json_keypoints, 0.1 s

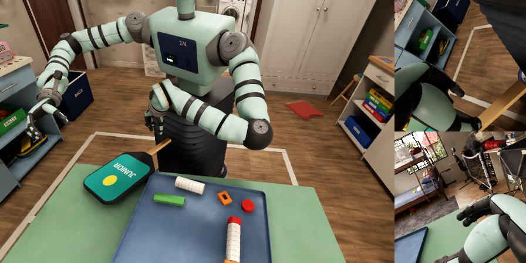R 599 -69 223, 3 94 -34, 100 -4 0, 61, tips 13 2 105, 18 76 106, 3 76 105. L 333 63 115, 0 11 -99, 4 99 11, 22, tips 13 -15 104, 12 -64 105, 5 -37 62. Base. Camera 756 525 599, -66 -43 -62, -57 82 5
{"right": {"points": [595.2, -181.3, 264.1, 558.7, -67.1, 223.2, 640.1, -70.2, 223.0], "thumb": [12.8, 2.4, 104.7], "index": [17.7, 76.5, 105.7], "middle": [3.5, 76.4, 105.3]}, "left": {"points": [332.2, 50.1, 234.3, 333.3, 84.5, 117.4, 331.7, 42.4, 112.7], "thumb": [12.8, -15.1, 104.4], "index": [12.4, -63.6, 105.5], "middle": [5.3, -36.6, 62.3]}, "base": [0.0, 0.0, 0.000]}

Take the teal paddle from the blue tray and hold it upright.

{"right": {"points": [595.1, -181.3, 264.3, 558.7, -67.1, 223.4, 640.0, -70.2, 223.2], "thumb": [12.9, 2.6, 104.6], "index": [17.7, 76.4, 105.7], "middle": [3.5, 76.6, 105.3]}, "left": {"points": [299.4, 46.0, 201.3, 300.2, 82.8, 85.1, 298.5, 40.3, 79.6], "thumb": [12.7, -14.4, 104.5], "index": [12.3, -63.4, 105.5]}}
